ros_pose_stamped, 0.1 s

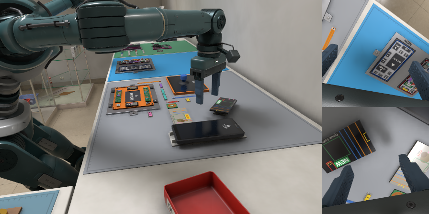R 503 -427 913, 0 1 -100, -95 -31 0, 70. L 402 111 1077, 0 0 -100, 0 100 0, 110. Base. Camera 98 -934 1179, 40 82 -42, 89 -46 -6
right_pose: {position: {x: 0.5027, y: -0.4272, z: 0.9130}, orientation: {x: -0.809, y: 0.587, z: 0.005, w: 0.005}}
right_gripper: {position: 0.0701}
left_pose: {position: {x: 0.4016, y: 0.1111, z: 1.0775}, orientation: {x: -0.001, y: 1.000, z: 0.000, w: 0.000}}
left_gripper: {position: 0.1100}
base: {forward: 0.0000, left: 0.0000, turn_left: 0.000}

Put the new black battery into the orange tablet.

right_pose: {position: {x: 0.5168, y: -0.4311, z: 0.9128}, orientation: {x: -0.715, y: 0.699, z: 0.003, w: 0.004}}
left_pose: {position: {x: 0.4017, y: 0.1111, z: 1.0777}, orientation: {x: -0.001, y: 1.000, z: 0.000, w: 0.000}}
base: {forward: -0.0002, left: 0.0000, turn_left: 0.000}
